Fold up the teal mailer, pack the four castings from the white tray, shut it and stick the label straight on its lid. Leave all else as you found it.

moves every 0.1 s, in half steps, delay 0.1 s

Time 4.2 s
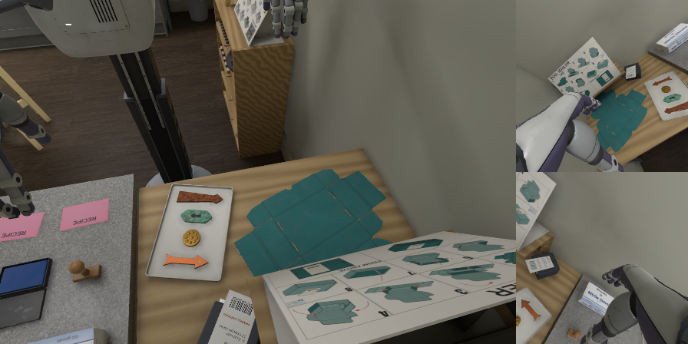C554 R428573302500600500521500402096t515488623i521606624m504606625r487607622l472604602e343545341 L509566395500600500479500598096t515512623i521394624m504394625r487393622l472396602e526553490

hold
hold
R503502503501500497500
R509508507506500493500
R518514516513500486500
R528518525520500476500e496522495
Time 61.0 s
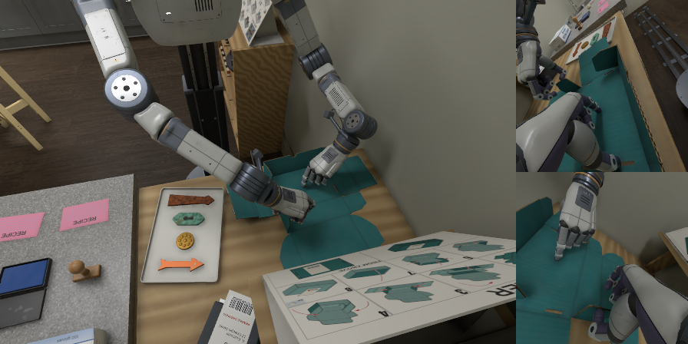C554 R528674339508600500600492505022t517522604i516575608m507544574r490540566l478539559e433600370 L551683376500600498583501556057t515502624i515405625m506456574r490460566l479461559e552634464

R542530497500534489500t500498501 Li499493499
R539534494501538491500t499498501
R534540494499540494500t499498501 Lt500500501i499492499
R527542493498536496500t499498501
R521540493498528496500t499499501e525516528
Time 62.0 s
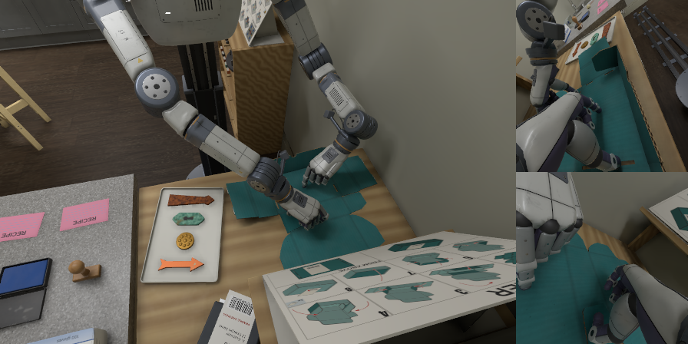C554 R540684340516599493592483464026t516518606i516575608m507544574r490540566l478539559e444606380 L551683376500600499583501556057t515502624i515405626m506456574r490460566l479461559e553634464

hold
R496494491502494504500 Li498490498
R489470489503486507500e465492469
R473446483504482509500e446480449
R462434481505480511500
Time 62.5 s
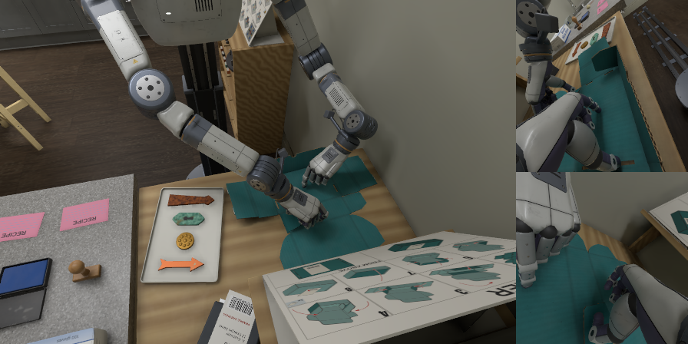C554 R538680339513599495594486468026t516518606i516575608m507544574r490540566l478539559e441605378 L551683376500600499583501556057t515502624i515405625m506456574r490460566l479461559e553634464

R456436495505478513500
R462446518506474515500
R475460550504472516500
R488472575504472516500
R495488565503480512500
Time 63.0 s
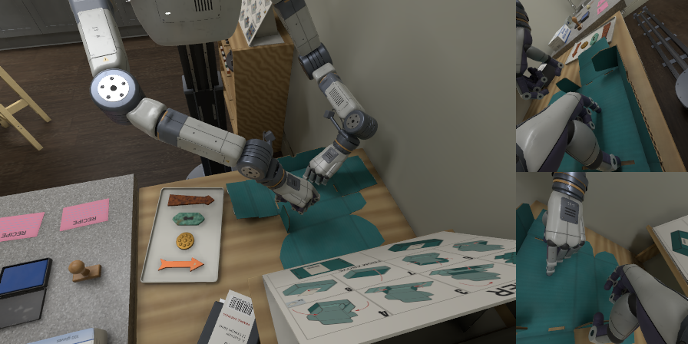C554 R529666345504600499599496487026t516518606i516575608m507544574r490540566l478539559e428598367 L551683376500600499583501556057t515502624i515405626m506456574r490460566l479461559e553634464

R500498530503490507500 Li498490498
Lt500500501
Li498490497
hold
Ri500500501 Li501502500
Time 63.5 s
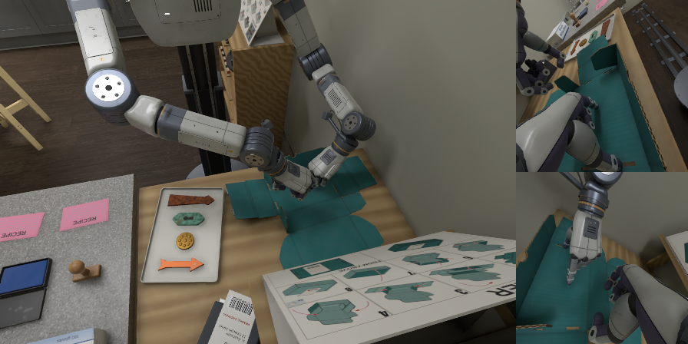C554 R528665352499600500600501494026t516518606i516575608m507544574r490540566l478539559e427597365 L550683375502600500583498556066t516506624i513394623m506456574r490460566l479461559e552634463

Rt501498506i499505508 Lt499495500i501505501
Rt502489514i498515515 Li502507502
Rt499479517i499525515 Lt500495500i502510503
Rt497474511i500523508 Lt499494501i502512504
Rt499480503 Lt499493501i502515504
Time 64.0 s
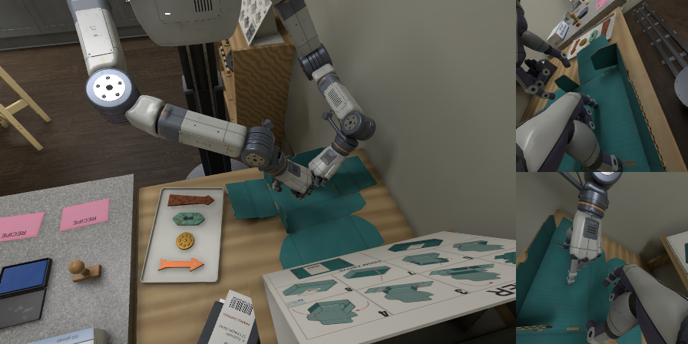C554 R529665352499600500600501494052t516503623i514597625m507544574r490540566l478539559e427597365 L551683375503600500583498556066t516505624i514393622m506456574r490460566l479461559e552634463

Rt500490499i501505499 Li502517504
Rt500496499 Lt499492501i503519504
Lt499491501i503521504
Rt500499500 Li503522504
Rt500506501i499497501 L501534506t498494502i502520506
Rt500515502i499488502 L501512506t498495502e494504501
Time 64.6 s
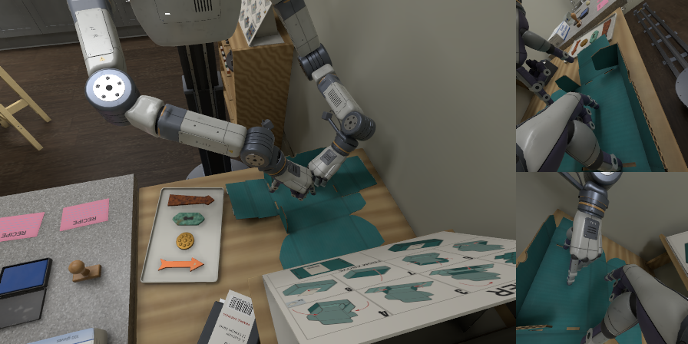C554 R528665352499600500600501494072t515488623i515606624m507544574r490540566l478539559e427597365 L550683375502600500582499557065t516506624i514395623m506456574r490460566l479461559e552634463

Rt500513501 L501484508508498494500t498496501i503520505
Rt500509501i500490501 L506458515505486496500
R503500501t501500501i501499501m500500499r500500499 L509436527501472497500t500503500i502510502
R501504523500496500500t500493499i500501500m499500500r500500501 L509426535498462501500t501506499i499491498
R503510549499494503500t500499498i500500499r500500501e502516510 L507426538497458503500i498486497
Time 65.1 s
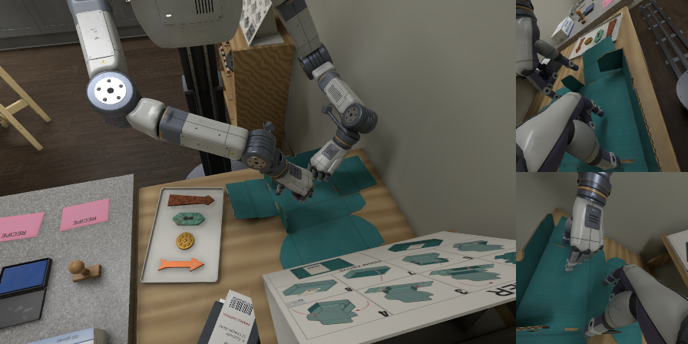C554 R529665351499600501600501494051t515502626i515593626m507544574r490540566l478539559e427597365 L551677377503600502577496564052t514502625i517414628m506456574r490460566l479461559e552634468

R504516561500492504500t500501500i500494500m500500499r500500499e506522515 L509434537497458503500i498487497
R506518560501492506500t500498499i500501499m500500501r500500499 L511444541497458503500
R506522550501494506500t500502500i500499500 L513464551499458503500e464504563
R505526542500494504500t500501499m500500501r500500501 L516482563498458501500e454506570
R501534528t500503500i500498500e507526517 L518496573500458500500e443504576
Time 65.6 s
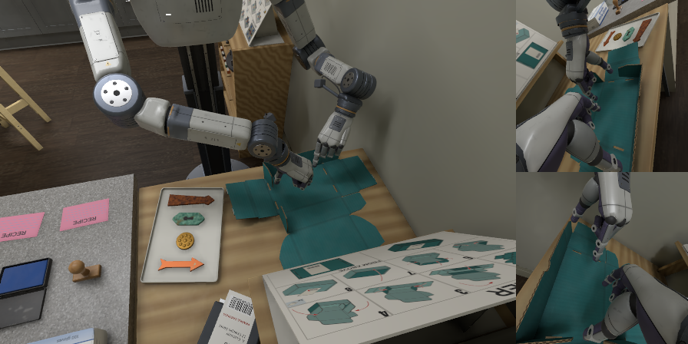C554 R530669363496600500600504499055t515498625i515592626m506543574r490540565l478539559e429600368 L554662387500600500551500586064t515507624i515400625m506456574r490460566l479461559e548634482

R500542515t500503500e504538524 L519504575500458500500
R501546506t500505500i500494500m500500499r500500499e505538528 L519510575502456499500
R501544502t500501500i500500499m501500500r500501500 L518512573502456499500
R500540500t500504500i500496500m500500499r500500499 L518512573502458499500
R499534498t500499500i500503500m500500501r500500501 L517512571500458500500
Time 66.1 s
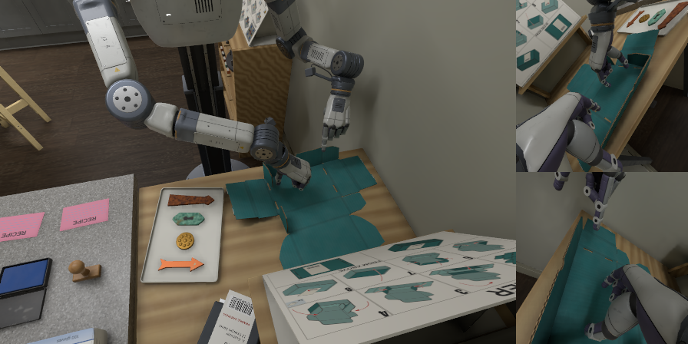C554 R531678367495600500600505501046t515504625i515588625m506544574r490540566l478539559e430607373 L558662405500600500517500599064t515507624i515399625m506456574r490460566l479461559e533634500

R498528501 L516514563500460500500e436484549
R498524501 L512522554500464500500e453478548
R496524500 L506536534502472499500e472478542
R495530498i501503500m500500499 L501552517500478500500e483482531
R493538499 L499562503500484500500e491488519
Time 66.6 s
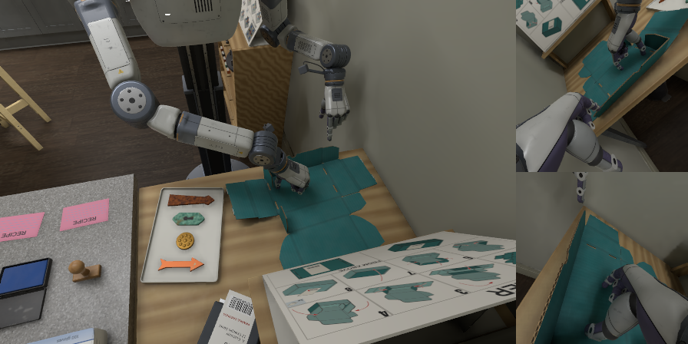C554 R531682367497600500600503501048t515503625i514588625m506544575r490540567l478539559e431609375 L561666419500600500485500599064t515507624i515399625m506456574r490460566l479461559e519630512

R493544499501500508500i501504500 L499564498500486500500e492492512
R490544498 L500548496502490499500e496496506
R490544498i502506501
hold
Ri502507501 L507504495
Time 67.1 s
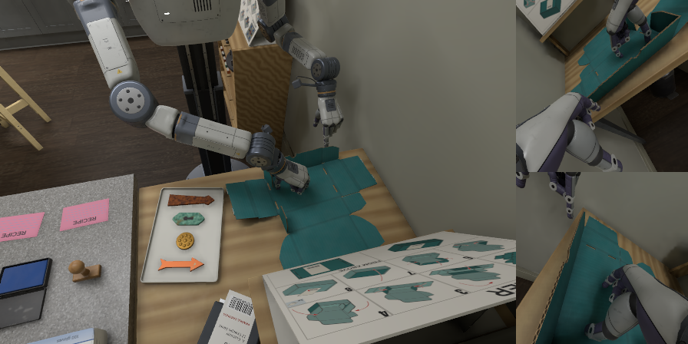C554 R531683368500600500600500501047t515503625i514588625m506544574r490540567l478539559e430610376 L560677420500600500475500597064t515507624i515399625m506456574r490460566l479461559e518628515

hold
Ri502508500
Rt499499499i502509499
L508504494
Rt499498499i503509499 L512506493
Ri503510500 L514506492
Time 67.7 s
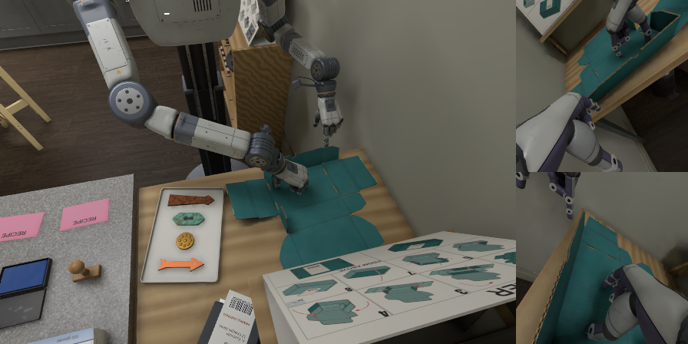C554 R531683367500600500600500501047t515504624i514588626m506544574r490540567l478539559e430610376 L560677420501600500475500597064t515507624i515399625m506456574r490460566l479461559e518628515

Rt499498500i503510500 L512506493
hold
Ri503510499
Rt500500501i503510499
Ri503511499 L508504492t500495500i500503500
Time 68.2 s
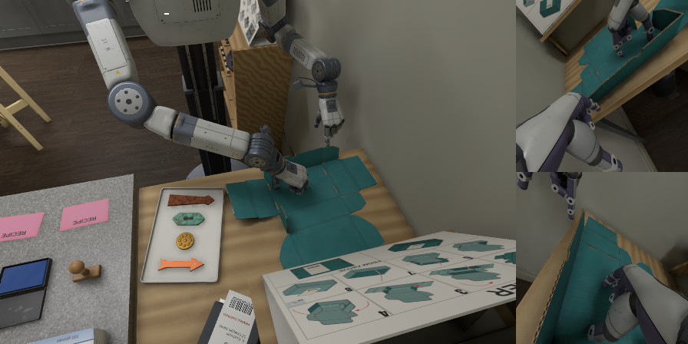C554 R530683367501600500600499501049t515502624i515589626m506544574r490540567l478539559e430611376 L561678419501600500475500597064t515507624i515399625m506456574r490460566l479461559e519628514

L518498477501498502500t500488500i500510500
L530492457t500488500i500511500
Ri502511499 L534488442500496500500t500489500i500510500
Ri502511499 L529490440500496500500t500489500i500511500
L520494439t500488500i500511500
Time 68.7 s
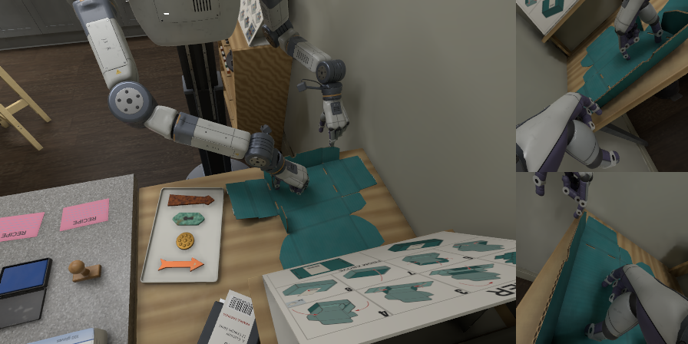C554 R530683367500600500600500501048t515503625i515589626m506544574r490540567l478539559e430610375 L564676414500600500474500597046t515495625i515412626m506456574r490460566l479461559e523631509

Ri502512499 L513498438501496502500t500489500i500510500
L506502437501496502500t500491500i500512500
Rt500499499 L498506440500494500500t500491500i500513500
Ri501509499 L489506448500496500500t500491500i501513500
Rt500504500i500498500r500500499 L483506455500496500500t500490500i501512500
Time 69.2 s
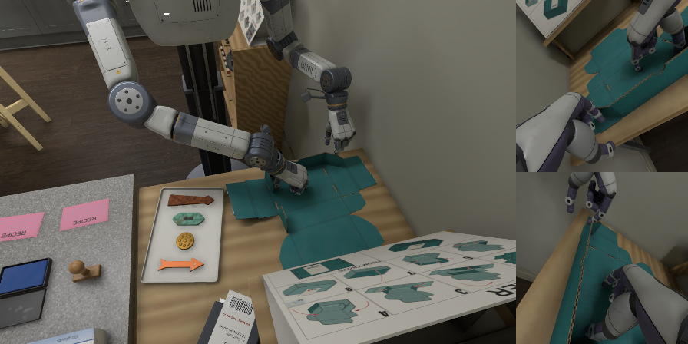C554 R530683367500600500600500501048t515503625i515589626m506544574r490540567l478539559e430610375 L566674401500600500471500596023t515481625i515429626m506457574r490460566l479461559e526637497

Rt500510501i500492500m500500497r500500497l501500497 L480506463t500489500i501507500
Rt501508501i501494500 L479506472t500491500
Rt501507501i501497501m500500497r500500497 L482506477t500495498i501507498
Rt501504500i501500501m500500497r500500497l500500498 L486506482t501491497i502512496m500500497r500499498l500500498e502502495
Rt501503500i501501501l500501498 L489504485t501486494i503518493r500500497l501500497e512498502
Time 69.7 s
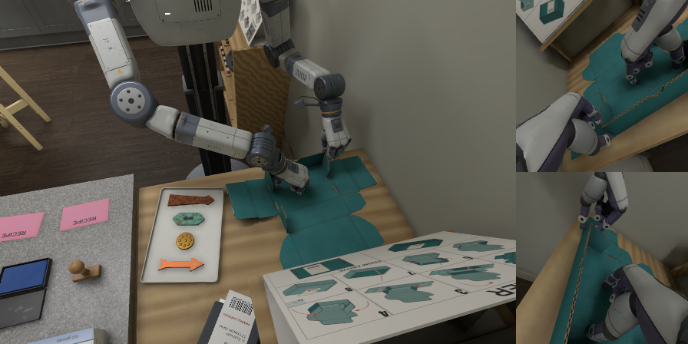C554 R531683368500600500600500501047t514503624i514587625m506544571r490540564l479539557e430610376 L561674393500600499468501595002t515466625i516443626m506456574r490460566l479461559e523640490

Rt501502500i501502501m500500499r500501499l500500499 L490504487t503484495i503517494m500500497e517496504
Rt501501500m500500501l500500501 L490502487t505484495m500500497r500500497l501499497e509498501
Rm500500502r500501501 L489502485t508485495i502512495m500500497r500500497
Ri502503500m500500502r500500502l500500502 L489502485t509488497i501508497m500500497l500500498
Rm500500502 L487502486t510491498i501505498m500500497r500500497l500500498
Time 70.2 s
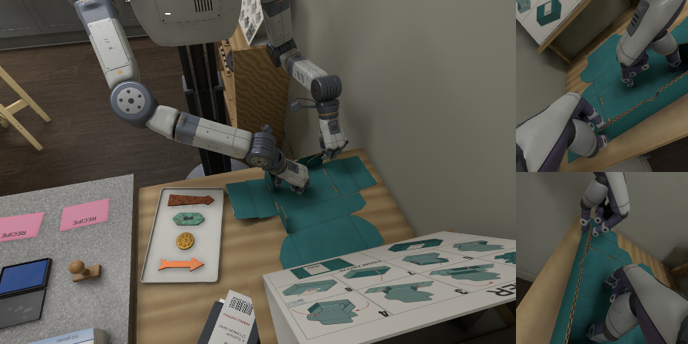C554 R531683368500600500600500501047t514503624i514586625m506544570r490541562l479540556e430611376 L558675392501600500468500595000t508465623i517452624m506456569r490460561l479460555e525640491

Rt501501500 L483502485t511493499i501503499m500500497l500500498
Rr500500501l500500501 L486502488t506495499i500501499m500500497r500499497l500499498
Ri501503501m500500501 L487502490t503497499i500500499m500499498
L491504493t501498499i499500500m500499500r499498500
Rr500500501 L491504495t501496499i500502500m500500502l500500501
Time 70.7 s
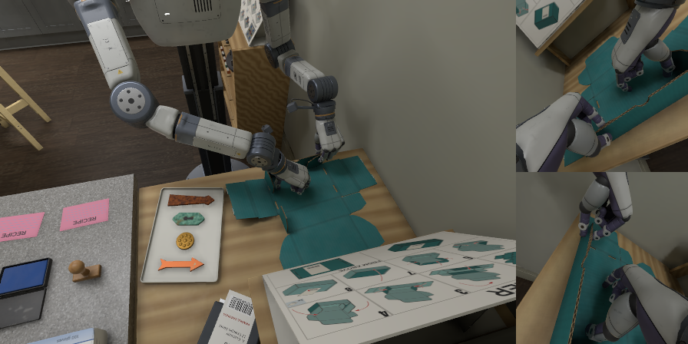C554 R531683368500600500600500501046t514504624i514587624m506544572r490541564l478540558e430610376 L555674390501600500469500595000t515466624i517448625m506456565r490459558l479459553e524640490

L494504496t501492498i501506498
L495504498t501493498i501505498m500500499r500499499l500499500e501498506
Rl501499501 L495504498i501506498e509494511
Rm500500501 L495504498t502493498
L495504498t502492498i501507498l500500499
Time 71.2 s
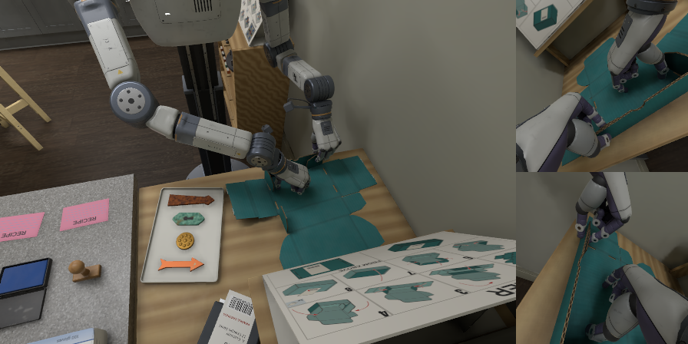C554 R531683368500600500600500501047t514504624i514587624m506544573r490541565l478539558e430610376 L552674391501600500468501595000t514466624i517448625m506456565r490458558l478458553e523640491

Lt502493499m500500499r500500499
L499504494t502494499i501506498
Lt502495499i501505498m500500501r500500501
Lt502496499i501504499m500500502l501501501
L501504493t502497499i501502499m500500503r500501503l501501502
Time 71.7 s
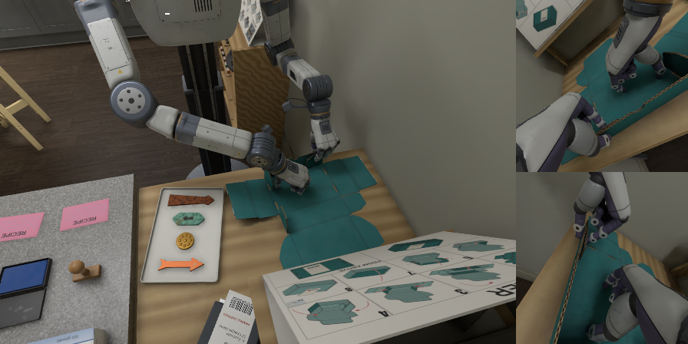C554 R531683368500600500600500501047t514504624i514587624m506544573r490540565l479539559e430610376 L552674391501600500468501595000t514467624i517448625m506456565r490458557l478458552e523639492

Lt501498499i500502499m500501503r500501503l501501503
Lm500501504r500501503l501501503
R492538497500500511500 Lr500501503l500501503
R500526496501500506500 L509504496t502494499i501505499r500500501
R499518494500502504500 L507504495500500500500i501504499m500500499l500499500
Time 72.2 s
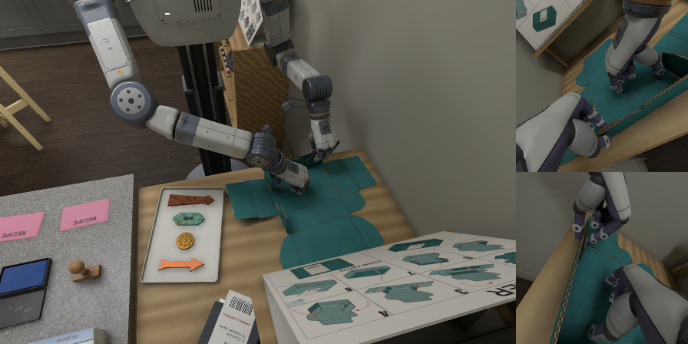C554 R531683368500600500600500501047t514503624i514587624m506544573r490540565l479539559e430610376 L551674391500600500469501595001t514468624i516447625m506457570r490459562l479460556e523640492

R488518492 L495504493500502500500t501494499r500500499
R470518491500504504500 L478504490t500495499r500500499
R451518488501506506500 L461504486500504500500i500503499e490502496
R440518486500506504500 L449502482500506500500l500500499e504500498
R433518485500506504500 L444502480500508500500t502496499i500503499e511498500
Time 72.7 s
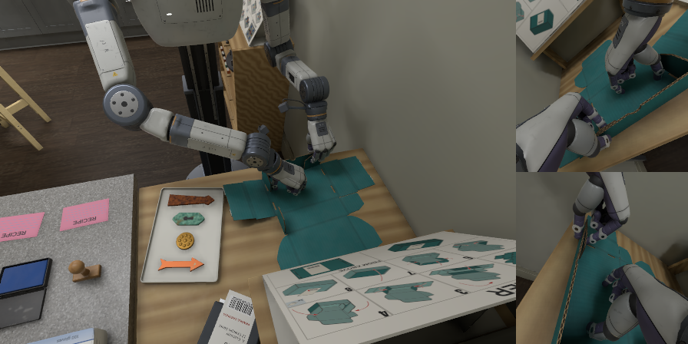C554 R527683366500600500600500499046t514506624i515592625m506544573r490540565l479539559e426611374 L547675389501600499470501595001t513468624i517447625m506457568r490459561l478459556e522640492

R433518485502508504500 L445502482500506500500t502497499i500502499m500500501l501501500
R434518487502508504500 L446502481500506500500r500500501l501501501e492504491
R441518488 L452502484500506500500t501497500i500501500m500500502r500500502l501501502e501502491
R450518491501506502500 L461502486t501494499i500503499e515500494
R465524493500504504500 L476502490i501504499m500499500r499500500l500499500e514498496
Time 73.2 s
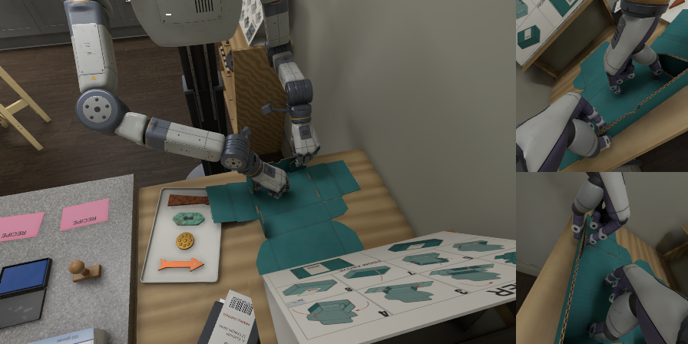C554 R513683364500600500600500494046t513507624i515593625m506544573r490540565l479539559e412612371 L535674386501600499476501597002t513468625i516447626m506457570r490459562l479460556e522640491

R479536496502502510500 L490502496501502502500i501505498r500500499e508500499
R488544497501502513500 L497502497i501504499m500500499r500500498l500500499e502500499
Lt502496499r500500499
R486544497 Li501503499
Lt501497499m500500501r500500501l500500501
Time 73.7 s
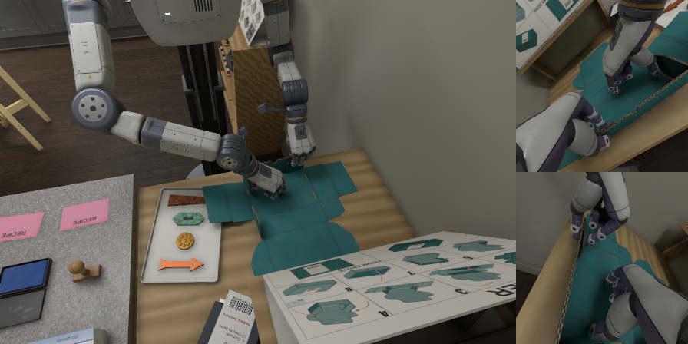C554 R512683363499600500600501493048t514505624i515593624m506544573r490540565l479539559e410612370 L532674386501600499476501597002t513468625i517446626m506456569r490459561l479460556e524640490

Li500503499m500500502r500500502
Lt501497500i500502500
L502500495t501499500i500501500m500500499r500500499
L502498495t500501500i500499500l500500499
L505484496t500503500i500497500
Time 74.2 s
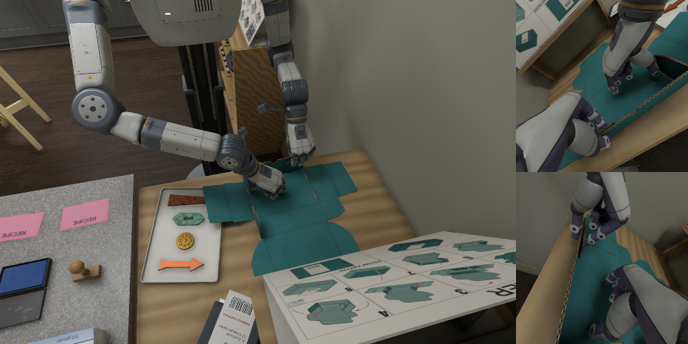C554 R512683364499600500600501493048t514505624i514593624m506544573r490540565l479539559e410612370 L532674386500600499477501597003t513469625i517446626m506456570r490459562l478460557e524640490

L506466499t500504500i500495500
L508452503t501512499i499480500m500500502r500500502l501500501
L509450505t502511499i499481498l501501502
L520458507502502499500t502508499i499487498m500501503l501501503
L536466509502504499500t501498500i499499499m500500502r500500502l500500502
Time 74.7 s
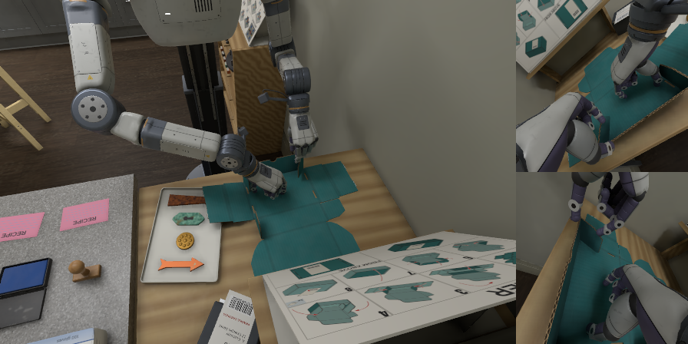C554 R512683364499600500600501493048t514505624i514593624m506544573r490540565l479539559e410612370 L533665387501600499477501597024t514481624i516428625m506456571r490459563l479461557e526640490

L563478515503508501500t500495500m500500503r500500502l500500502
L578488521502512504500t500495500i500503501r500500502
L563496516501510502500t500497500
L533502506
hold
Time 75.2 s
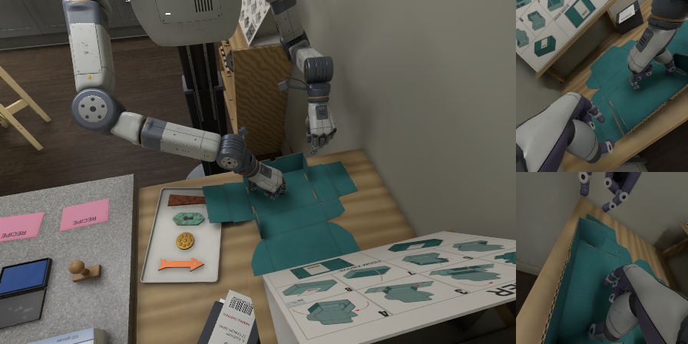C554 R512683364499600500600501493048t514505624i514592624m506544573r490540565l479539559e410612370 L546660392500600499483501599019t515477624i515429625m506457574r490459566l479461560e537635494

hold
hold
hold
hold
L500504496
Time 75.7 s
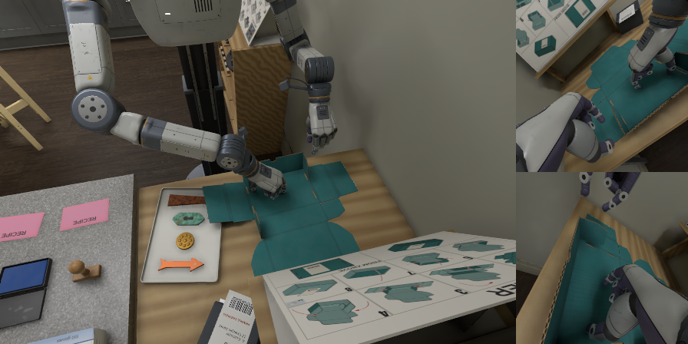C554 R512683364499600500600501493048t514505624i514593624m506544573r490540565l479539559e410612370 L546660392500600499483501599018t515476624i515429625m506457574r490459566l479461560e538635494

hold
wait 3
Lt500503501i500496501
Lt500513502i499485502
Lt500525501i499475500
Lt500530498i500474498
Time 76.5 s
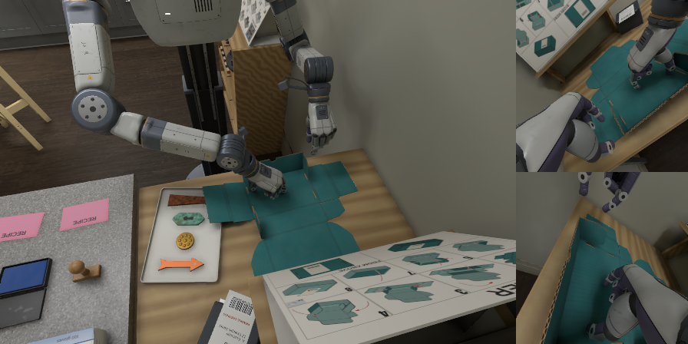C554 R512683364499600500600501493048t514505624i514593624m506544573r490540565l479539559e410612370 L545660392500600499483501599025t515480625i515424627m506457574r490459566l479461560e538635494

Lt500524497i501479497
hold
hold
hold
R488520497 L518508497t500496501i499504501
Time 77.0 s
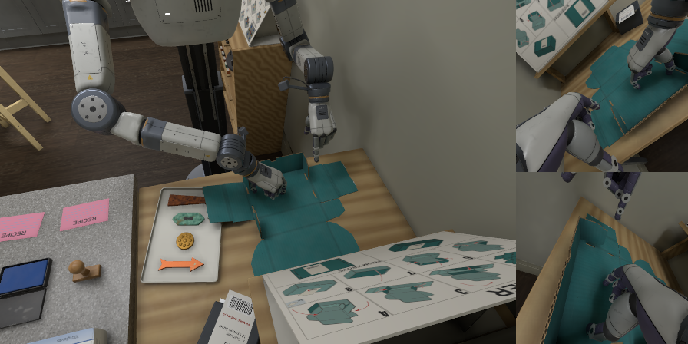C554 R512683364499600500600501493048t514505624i514593624m506544573r490540565l479539559e410612370 L545660392500600499483501599071t515512623i515396624m506457574r490459566l479461560e538635494

R490498498501500513500t501495501i500500502 L534514499498500501500t500485501i499512501
R508488499502496510500t501488500i501505501r500500501 L544516501496502500500t500485500i500512501
R530482505501492506500t501486499i501508500m500500501l500500501e538478493 L543514504t500488497i500509499
R550486511499488503500t500488498i500510498 L540512507496502500500t500491492i500509490
R559494516499484503500i500506499 L538514508496500500500t500488484i500511484
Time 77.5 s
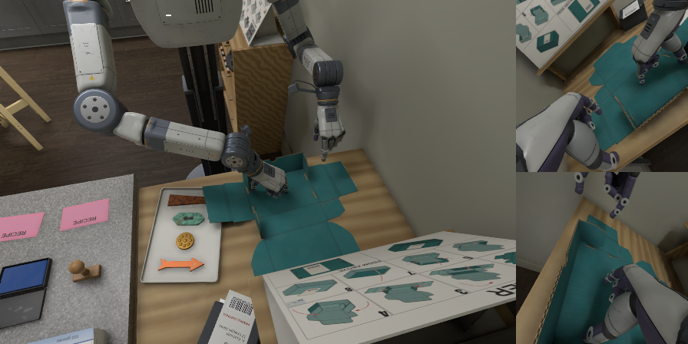C554 R514681364495600501600505496065t515493624i515602625m506544574r491540566l479539559e412610369 L553663392500600498484502599047t515495623i515410625m506457574r490459566l479461560e540633497

R565502516501484502500 L540516507496500500500t501490486i501510484
R565506514500484500500 L541516504495500498500t500494494i500503497
R557510511500486500500 L541514504t500496498i501503500m500500499r500500499l500500499
R543514510500488500500 L537516506496502500500t499500500i500499500m499500500r500500501l501500500
R525518507 L535518505496502500500t500498499i501504496m500500499r500500499l500500499
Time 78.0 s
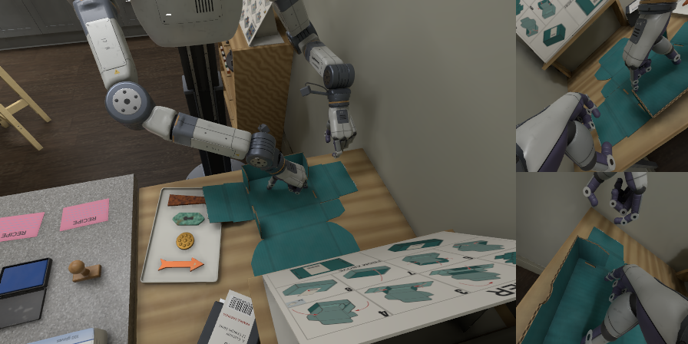C554 R527681367494600500599506508071t515488623i515606624m506544574r490540566l479539560e429608373 L562666393501600494484506599030t516484610i515421613m506457574r490459566l479461560e543630500

R508526503 L532522504t500495499i501507496m500500497r500500497l501500497
R496532500499500498500 L527526502497500499500t501492499i501509497r500500497
R490540498 L523530499496500500500t501500498i500499499m500500501r500500501l500500501
R492540497 L522536495m500500503r500500502l500500502
L523542492497500499500
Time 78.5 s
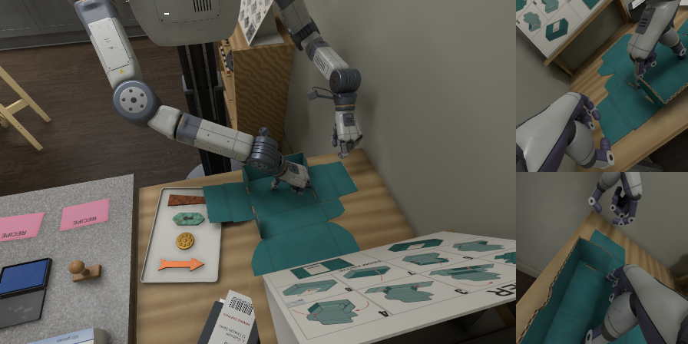C554 R530684368499600500599501512072t515488623i514607623m506544574r490540566l479539560e432610377 L569671394501600491485510598022t516479607i517428608m506457572r490460564l479461558e545628501

Ri502498501 L520544491497500499500i500499500r500500501l500500501
L518544490
L515544489498500501500
L516542491498500501500
Rt500502501 L512530493
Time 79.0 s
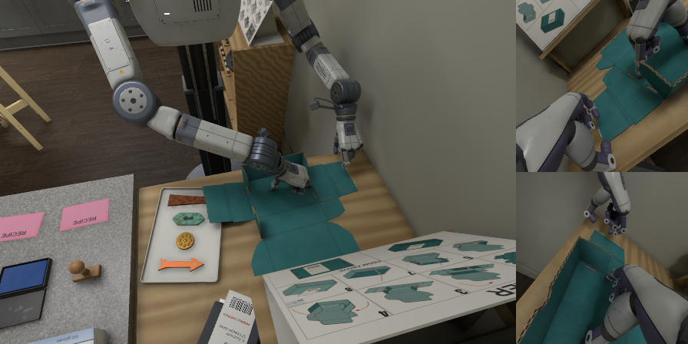C554 R531684368500600500599500511073t515487622i515606623m506544574r490540566l479539560e432611377 L572680393502599489486511598026t517482607i516425608m506457574r490460566l478461559e545629499

L509516496
Rt500502500i502498500 L505506496500500500500
Rt500503500
L505504496
Ri502496502
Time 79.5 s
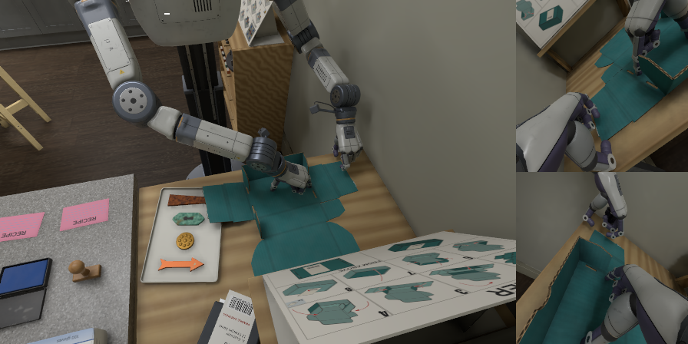C554 R531684368500600500599500511074t515486622i515607622m506544574r490540566l479539560e432611377 L573683392502599488486512598026t517482607i516425608m506457574r490460566l478461559e545629499

Rt500505502i502494503
Rt500506502i502491504
Ri502489503 L507508495
Rt500505501i502489503 L508518492
Ri502489503 L508526492
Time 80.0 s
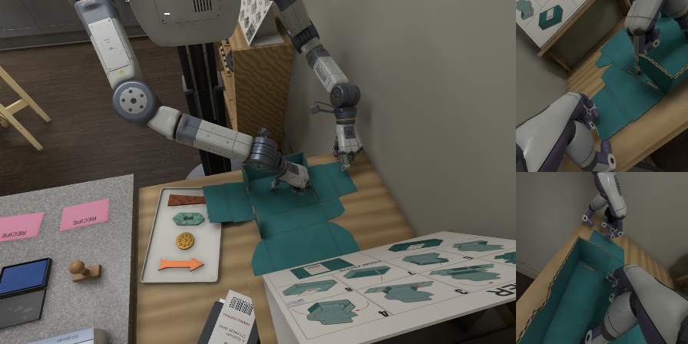C554 R531684368500600500599500511072t515487622i515605624m506544574r490540566l479539560e432611377 L573683392502599488486512598026t517482607i516425608m506457574r490460566l478461559e545629499

Ri502488503 L505530491
L507526491e493510490
Ri502486504 L509516485
L510512483
L510512478
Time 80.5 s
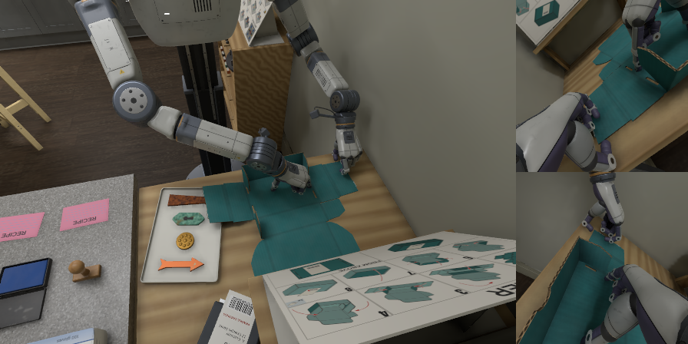C554 R531684368500600500599500511071t515488623i515606623m506544574r490540566l479539560e432611377 L573687391502599488486512598026t517482606i516425608m506457574r490460566l478461559e544631496

L511508480
R493536499 L509500485t499499500
L509494485
L507490486t498497499
L506490493
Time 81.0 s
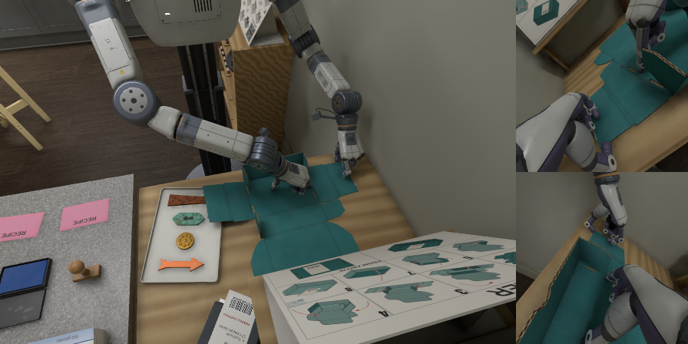C554 R531684368500600500599500511071t515488623i515605624m506544574r490540566l479539560e432611377 L574686389502599489486511598028t517484608i516425608m506457574r490460566l478461559e545632494

L501498506t499496498
Rt499504500i504486503 L499510513
L500522511
L503522501t501500500
Rt498505501 L507516491t501501501
